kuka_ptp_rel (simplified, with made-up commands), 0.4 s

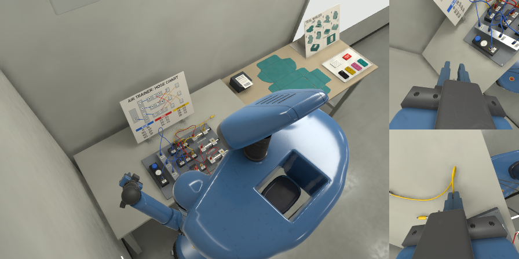R joints 46 -3 102 1 -98 75, 316 -460 44, 1 0 -100, -86 52 -1, 3. L joints 32 -3 142 38 -109 -83, 432 283 306, 60 -31 -74, -79 -37 -49, 22. Torso joints 756. Base. Camera -129 447 1586, 37 -38 -85, -68 -74 4

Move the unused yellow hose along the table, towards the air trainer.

R: PTP_REL {A1 0.18, A2 -1.53, A3 -2.22, A4 -0.35, A5 3.27, A6 -0.14}
R: GRIP(0.0)
L: PTP_REL {A1 -0.13, A2 0.03, A3 -0.04, A4 -0.10, A5 0.04, A6 0.06}
